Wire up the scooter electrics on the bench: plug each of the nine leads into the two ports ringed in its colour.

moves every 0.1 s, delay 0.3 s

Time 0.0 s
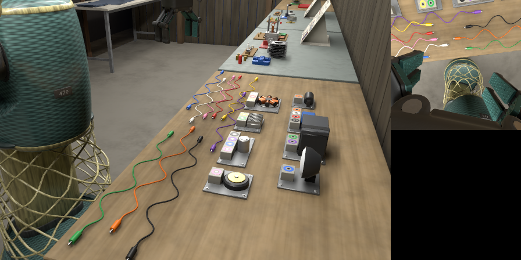C527 R486553507500600501433501426112e410496414

hold
B499500504
B497500513
B495500526
R500500502 B492500539
B489500550
R500500502 B487499560
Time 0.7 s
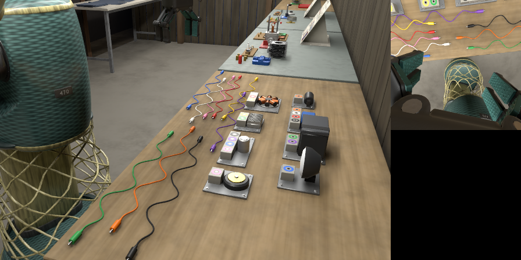C527 R486553511500600501434501424112e411496415

B485499568
B484499571
B484499574
B484499575
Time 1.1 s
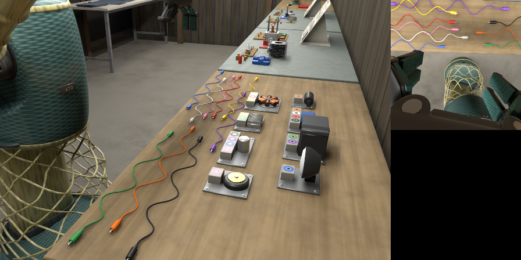C527 R486553536500600501448501415112e426496427

R500500501 B484499572
B485499568
B487499561
B488499553
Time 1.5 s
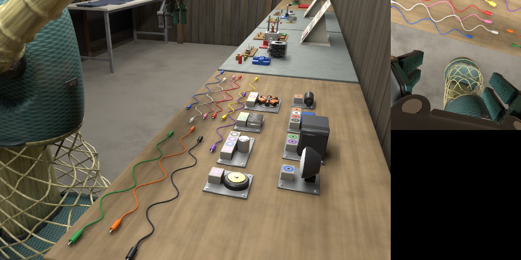C527 R478553570500600501468501405112e444496450

R501500499 B490499542
B493500530
R501500498 B497500517
hold
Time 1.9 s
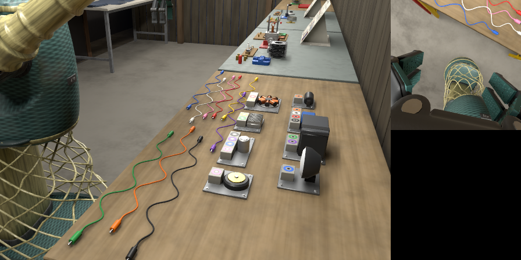C527 R467553595500600500485500401112e455496473

hold
hold
hold
R500500500
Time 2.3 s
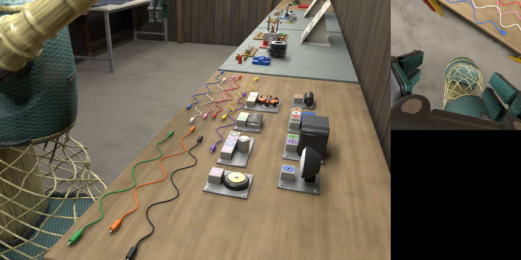C527 R464553600500600501490501401112e458496480

hold
hold
hold
hold
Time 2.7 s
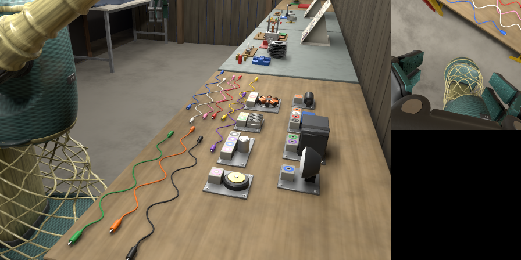C527 R464553600500600501490501401112e458496479

R501500500500501500500
R503501501501502499500
R507502502501504498500
R510503503502506497500
R512503504503507496500e501501499
R515503503503508496500e501502498
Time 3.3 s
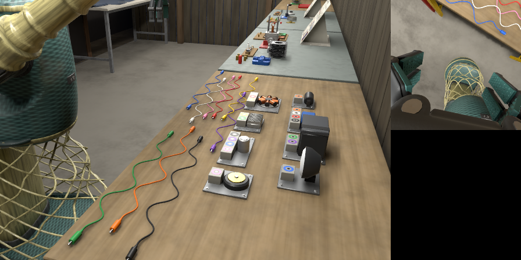C527 R465553600501600501487502401112e458496479

R518504504504510495500e500501498
R521505505505512494500e500501498
R523504505506513493500e500500497
R527504505507515493500e500500497
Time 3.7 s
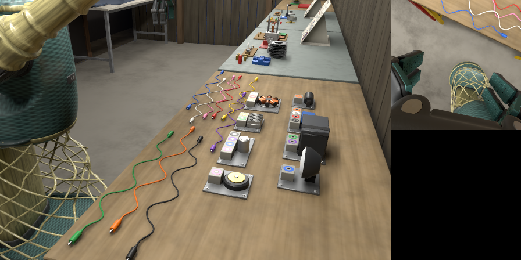C527 R471555601506600505476506403112e458496479

R529504505508516492500e499500497
R531504505509516492500e499500496
R533503505510517492500e500500496
R535502504511517491500e500500496
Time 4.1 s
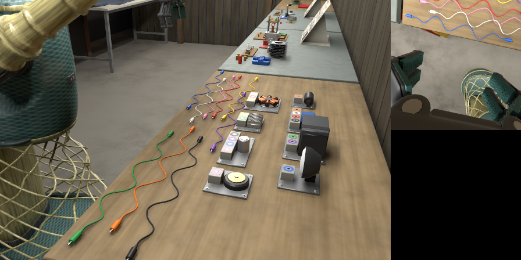C527 R482557604518598511457518412112e458497478

R537502504512517491500e499501495
R537500503514517491500e499501495
R538498503515517491500
R539498502516517491500
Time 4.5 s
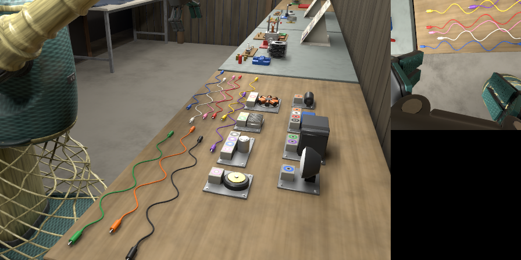C527 R494558606531593518441534426112e458497477

R539497502517516492500
R538496501518515492500e499499495
R537495500519514492500e498498495
R534493500519512493500e498499495
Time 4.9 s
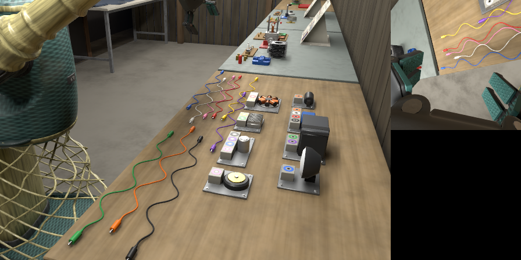C527 R513558607550582528430557457112e458498474

R533494499519511494500e499501494
R531494499520509495500e499501494
R529493499520508496500e499501494
R526493498520506497500e499500494
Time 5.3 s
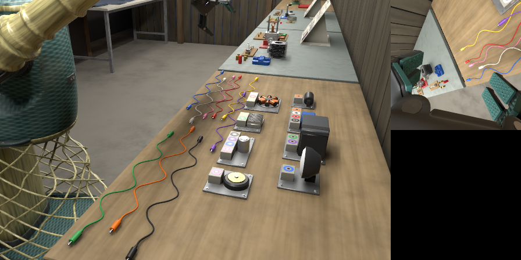C527 R527556607563569536431571485112e458498473

R524495498519504498500e500501493
R521497498519502499500e500502493
R518499497518501500500e499502493
R515500496516500501500e499501493
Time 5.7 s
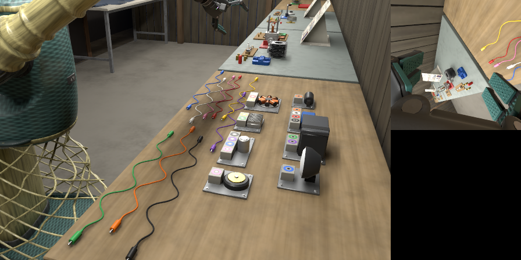C527 R540553607571553545435574516112e457498471

R512501496515499503500e499501493
R510504495514498505500e500502493
R508507494513497506500e500503493
R506509494511497507500e499502494
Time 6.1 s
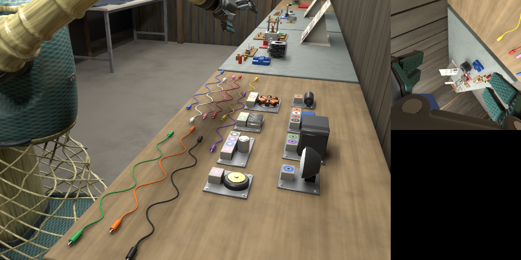C527 R549553606572540556435567536112e457498468

R504511493510497507500e499501495
R502513492508496508500e499500495
R501515491507496510500e500502494
R501516490505497510500e500502495
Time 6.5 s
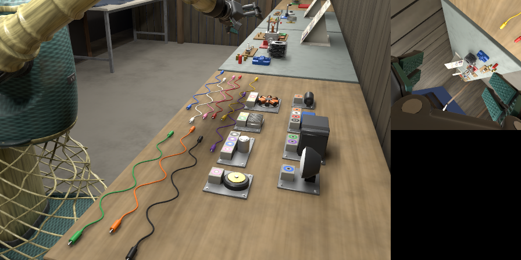C527 R552556603566534567427551546112e457499465

R500517489504497510500e499500496
R499517488503497511500e498499496
R498519487502498511500
R498519487501499511500
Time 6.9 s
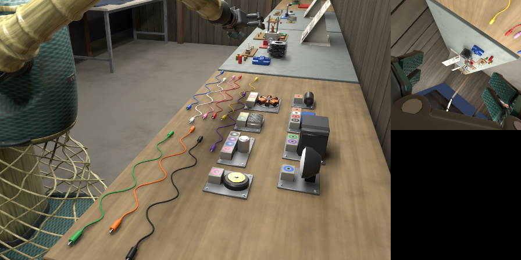C527 R553562599558536573419537546112e457500463

R498519487500499510500
R498517487499499509500e499499498
R498517486499500509500e499500497
R498516487498500509500e499500498
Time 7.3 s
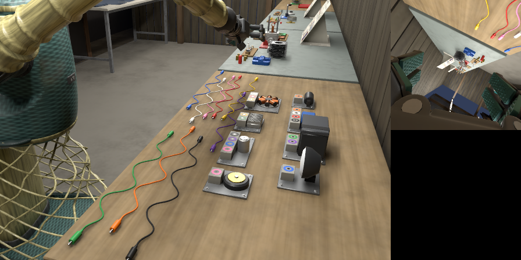C527 R552570594549542576413522544112e456500461

R498514488498500508500
R499513488498501507500
R499512489498501507500e499499499
R498510491498500506500
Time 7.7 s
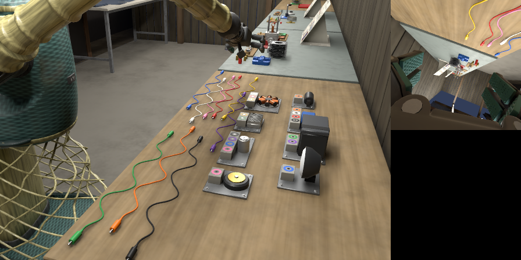C527 R551578587542550576410509543112e456501460

R499508493499501504500
R500506494499501503500
R499504497
R500502498499500501500
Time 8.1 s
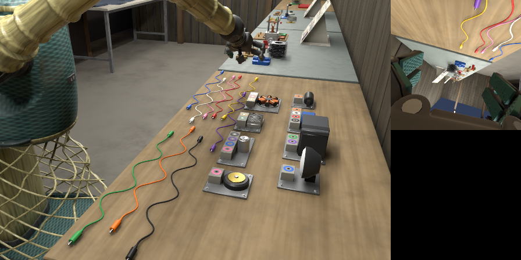C527 R551583583538555574410503544112e456501459

R500501499
hold
hold
R500501500500500500460
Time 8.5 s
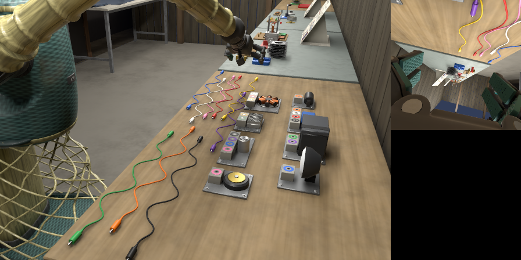C527 R551585581537557573411500545112e456500459

R500507500500500500460
R500515500500500500460
R501526500501500500460
R501533500501500500460
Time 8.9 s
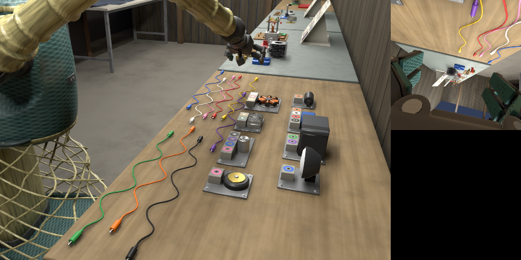C527 R551585581537557573411500545111e456500460

R501537499500500501472
R501535500
R501526500
R501515500
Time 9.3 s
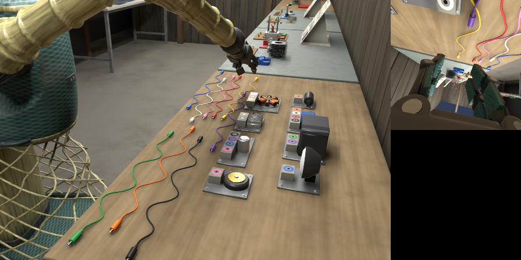C527 R551596581537557574411500545042e459507458

R500506500
hold
hold
hold
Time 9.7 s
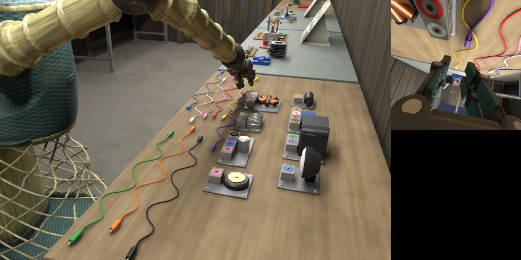C527 R551608581536557573410499545030e464516458

R499508507500502499489
R499517512500503499500
R499520510500502500500
R500517503
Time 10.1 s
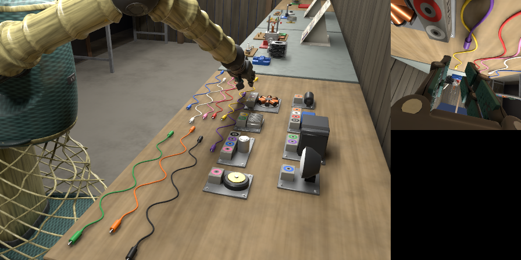C527 R551608581537557573411500545030e464515458

R499513500
R500510500
R500507500
R500505500
